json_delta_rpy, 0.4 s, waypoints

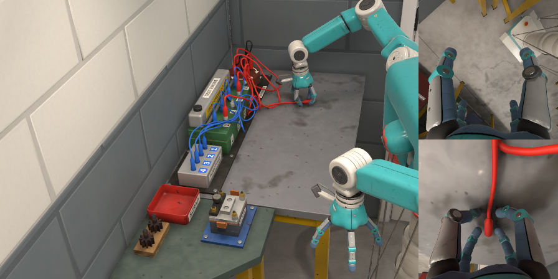R 317 -605 815, -12 -1 -99, -65 -76 9, 39, tips 0 -26 123, 26 0 123, 0 26 123, -26 0 123. L 328 346 984, 0 -1 -100, -1 -100 1, 126, tips 0 73 123, 73 0 123, 0 -73 123, -73 0 123. Base. Camera 528 1243 1881, 8 -83 -55, -100 -4 -9

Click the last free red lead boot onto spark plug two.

{"right": {"position": {"x": -1.0, "y": -0.2, "z": -3.2}, "rotation": {"roll": 0.0, "pitch": 0.0, "yaw": -0.5}, "grip": 0.22, "thumb": {"thumb_x": 0.0, "thumb_y": 6.9, "thumb_z": -0.1}, "index": {"index_x": -6.3, "index_y": 0.0, "index_z": 0.0}, "middle": {"middle_x": 0.0, "middle_y": -5.8, "middle_z": 0.0}, "ring": {"ring_x": 7.3, "ring_y": 0.0, "ring_z": 0.1}}, "left": {"position": {"x": -0.1, "y": -0.1, "z": 0.1}}}
